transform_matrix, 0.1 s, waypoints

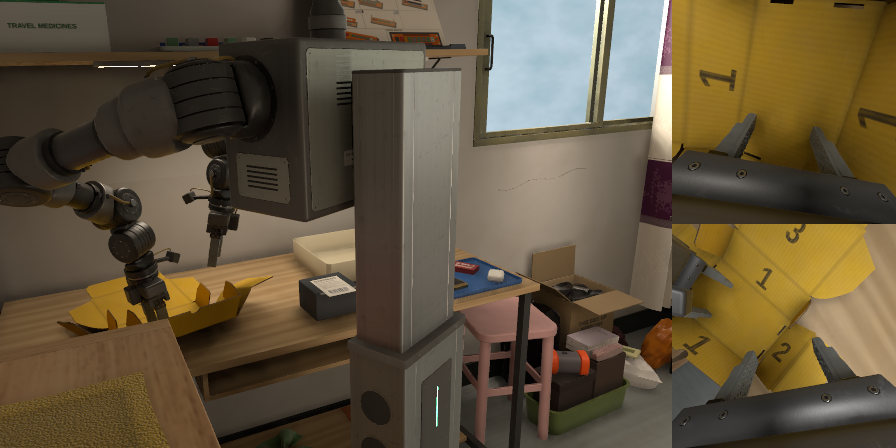R 457 -29 165, 14 17 -98, 70 -72 -2, 73. L 449 147 54, -3 -16 -99, -99 17 1, 72. Base. Camera -579 758 593, 61 -74 -27, -78 -63 -3
right matrix: 0.704 0.696 0.142 0.457 0.676 -0.717 0.170 -0.029 0.220 -0.024 -0.975 0.165; gripper: 0.073
left matrix: -0.167 -0.985 -0.035 0.449 -0.972 0.171 -0.163 0.147 0.167 0.006 -0.986 0.054; gripper: 0.072
base: 0.000 0.000 0.000

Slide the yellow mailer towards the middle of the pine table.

right matrix: 0.319 0.944 0.090 0.437 0.928 -0.330 0.174 0.022 0.194 0.028 -0.981 0.158; gripper: 0.069
left matrix: -0.167 -0.985 -0.032 0.443 -0.972 0.170 -0.165 0.148 0.168 0.004 -0.986 0.030
base: 0.000 0.000 -0.001
